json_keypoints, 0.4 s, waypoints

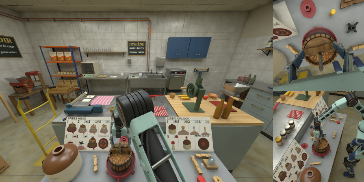R 502 253 180, -1 0 -100, -1 -100 0, 111. Base. Camera 13 135 817, 93 0 -37, 0 -100 0
{"arm": {"points": [503.4, 252.6, 300.1, 503.2, 318.3, 180.2, 501.7, 187.0, 180.2]}, "base": [0.0, 0.0, 0.000]}

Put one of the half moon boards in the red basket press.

{"arm": {"points": [503.4, 252.6, 292.1, 503.2, 311.9, 172.1, 501.8, 193.4, 172.2]}}
